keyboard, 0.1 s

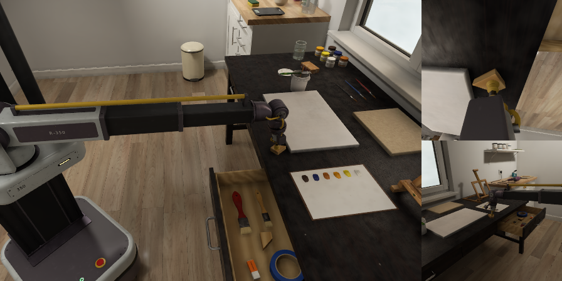R 272 774 865, 15 99 3, -92 15 -35, 0. Camera 915, 0 65 76, 100 0 0

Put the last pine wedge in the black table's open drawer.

> a2 r12 s6 l1
